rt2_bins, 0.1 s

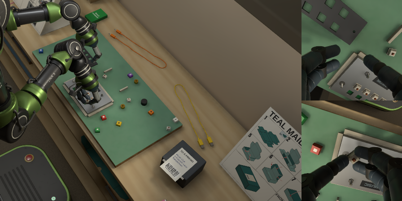R 384 -122 84, 0 -1 -100, -38 92 -1, 5, tips 0 -12 145, 12 12 147, -12 8 146. L 491 61 91, -2 0 -100, 52 -85 -1, 32, tips 0 25 146, 12 -24 146, -12 -24 147. Base. Camera -6 -851 1215, 42 42 -80, 80 -60 10

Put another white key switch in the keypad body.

0 129 147 124 128 127 145 255 128 128 128 128 128 128 128 128 128 135 134 128 128 128 157 189 128 128 128 128 128 128 128 128 128 128 128 128
